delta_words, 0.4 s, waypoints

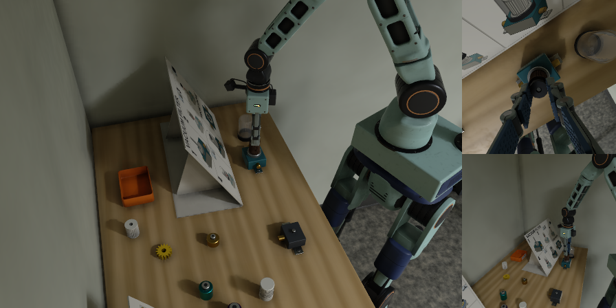R 80 891 990, 1 100 0, 6 0 100, 25. Camera 1001, 0 70 71, 100 -1 0

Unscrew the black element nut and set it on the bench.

R away 1 ccw 7 close 25
